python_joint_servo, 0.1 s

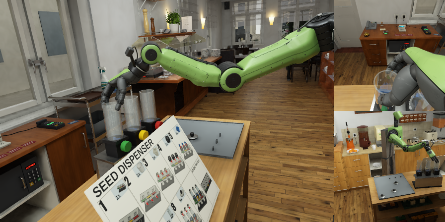R joints 63 17 54 -73 60, 779 -352 307, 44 30 -85, 50 -87 -5, 51, tips 16 11 125, 24 77 125, 7 78 125, -10 42 56. Torso joints 822. Base. Camera 842 440 519, -29 -91 -30, -94 33 -8
arm.servo_j([1.097, 0.300, 0.946, -1.283, 1.040])
arm.gripper.move(0.051)
arm.move_thumb(0.016, 0.011, 0.125)
arm.move_index(0.024, 0.077, 0.125)
arm.move_middle(0.007, 0.078, 0.125)
arm.move_ring(-0.010, 0.042, 0.056)
torso.move(0.822)
base.move(0.000, 0.000, 0.000)

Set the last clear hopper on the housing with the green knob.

arm.servo_j([1.094, 0.301, 0.949, -1.282, 1.036])
arm.gripper.move(0.037)
arm.move_thumb(0.018, 0.042, 0.118)
arm.move_index(0.022, 0.062, 0.122)
arm.move_middle(0.006, 0.062, 0.121)
arm.move_ring(-0.010, 0.042, 0.057)
